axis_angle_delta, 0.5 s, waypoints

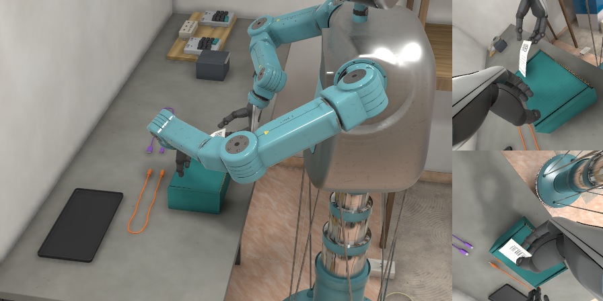R 382 -107 981, 90 2 -43, -43 7 -90, 18, tips 15 30 125, 22 64 126, 4 64 126. L 485 59 950, -1 0 -100, 10 99 0, 30, tips 15 -24 124, 21 -69 126, 4 -69 125. Base. Camera 236 1610 2026, 7 -84 -54, -100 -9 1

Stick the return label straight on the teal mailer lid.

right position: 1.8 6.4 -0.2; rotation: -0.34 0.00 -0.94 3.8; gripper: 1.8; thumb: 0.0 0.0 0.0; index: 0.0 -0.1 0.0; middle: 0.0 0.0 0.0
left position: 0.6 -0.4 -0.8; rotation: -0.05 -0.92 0.38 0.6; gripper: 3.0; thumb: 0.0 0.1 0.0; index: 0.0 0.0 0.0; middle: 0.0 0.0 0.0
base: 0.0 0.0 0.0
